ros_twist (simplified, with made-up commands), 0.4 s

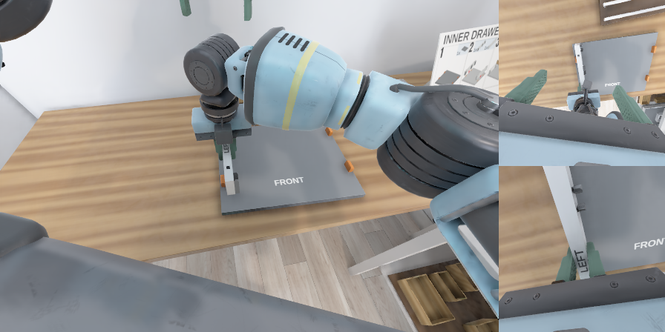R 487 136 88, 0 0 -100, 36 -93 0, 18. L 625 175 331, 0 0 -100, 0 -100 0, 110. Base. Head 13 53. Camera 202 17 439, 59 13 -80, 22 -98 0

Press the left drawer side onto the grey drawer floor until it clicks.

right_twist: {linear: {x: -0.017, y: 0.031, z: -0.021}, angular: {x: 0.00, y: 0.00, z: 0.00}}
right_gripper: {position: 0.000}
left_twist: {linear: {x: 0.000, y: 0.000, z: 0.000}, angular: {x: 0.00, y: 0.00, z: 0.00}}
left_gripper: {position: 0.110}
cmd_vel: {linear: {x: 0.000, y: 0.000}, angular: {z: 0.000}}
head: {pan: 0.00, tilt: 0.00}
